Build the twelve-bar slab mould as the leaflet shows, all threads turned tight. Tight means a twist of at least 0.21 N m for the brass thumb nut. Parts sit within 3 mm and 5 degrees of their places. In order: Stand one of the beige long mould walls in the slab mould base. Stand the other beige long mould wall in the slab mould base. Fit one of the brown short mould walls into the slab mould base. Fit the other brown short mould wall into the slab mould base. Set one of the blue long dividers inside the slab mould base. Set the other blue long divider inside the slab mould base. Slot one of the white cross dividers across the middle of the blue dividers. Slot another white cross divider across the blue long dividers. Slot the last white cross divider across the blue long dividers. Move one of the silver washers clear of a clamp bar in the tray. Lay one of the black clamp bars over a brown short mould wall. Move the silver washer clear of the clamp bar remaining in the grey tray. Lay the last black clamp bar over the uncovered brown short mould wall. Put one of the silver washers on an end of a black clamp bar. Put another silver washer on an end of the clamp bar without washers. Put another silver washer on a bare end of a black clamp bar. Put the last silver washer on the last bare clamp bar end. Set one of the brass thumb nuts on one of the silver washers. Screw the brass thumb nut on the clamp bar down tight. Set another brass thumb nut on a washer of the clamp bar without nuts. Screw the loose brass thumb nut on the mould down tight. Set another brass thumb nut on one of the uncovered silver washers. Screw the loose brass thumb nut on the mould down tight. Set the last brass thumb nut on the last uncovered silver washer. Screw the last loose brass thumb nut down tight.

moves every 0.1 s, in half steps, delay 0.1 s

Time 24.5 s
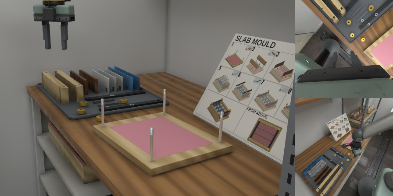C517 R429547536500600499599500489042e397445463

R473546593502468501500
R471546592502470501500
R471546592501470498500
R471546594501470498500
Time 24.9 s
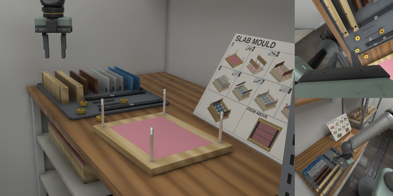C517 R423557556500600499599500513042e412454479

R471546592502470501500
R474546591502470501500
R474544586500472500500
R475542576500476500500e529556569
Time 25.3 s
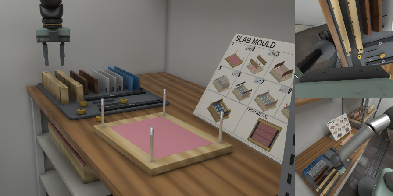C517 R417568576500600499594501535042e421465497

R480538563501478498500e546578548
R486532548503482499500e560598527
R490526537502488501500e558602516
R494520521e540576509
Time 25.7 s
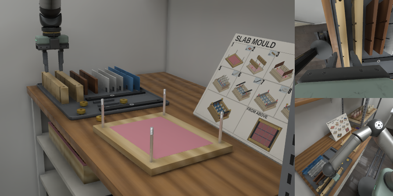C517 R413575588500600500588500547042e433485505

R498514512500498500500e520544503
R499506504e508520501
hold
hold
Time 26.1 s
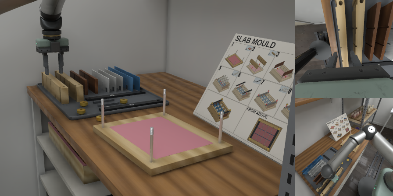C517 R413577589500600500588500548042e435492506

hold
R502512501
R503524499e508522501
R503530499e513532501
R502532501e513534501
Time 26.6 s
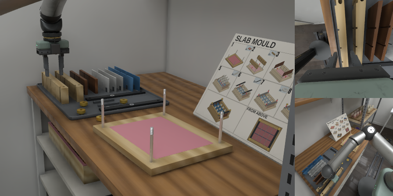C517 R413580589500600500588500548042e437496506

R500534500e512536502
R500532500e510532502
R500524500e508526501
R500516500e506520500
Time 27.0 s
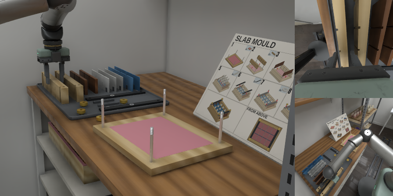C517 R413587589500600500588500548042e439503507

R500508500
hold
hold
R500500500500498500460
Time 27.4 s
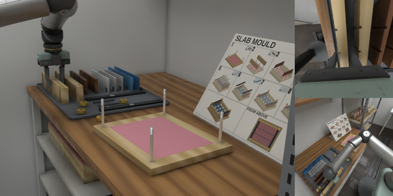C517 R413589589500600500588500548042e439504507

R500500500500498500460
R500500500500500500462
hold
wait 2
R500482500
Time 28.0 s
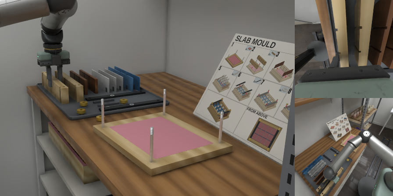C517 R413589589500600500587500549026e439504507

R500462500
R500432500
R503410499
R506402489500508500500
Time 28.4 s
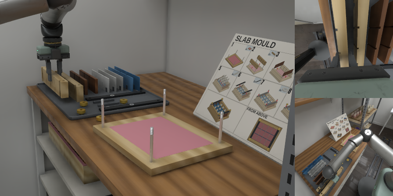C517 R413578589500600500587500549026e438496505

R513408477500518500500
R528424455500534500500e494456442
R540444434500550500500
R550464419500562500500
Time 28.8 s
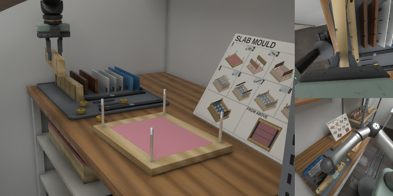C517 R418560582500600500595500530026e436486492

R554480409500568500500
R557492406500570500500e488472403
R557498406500570500500
R556498408500570500500
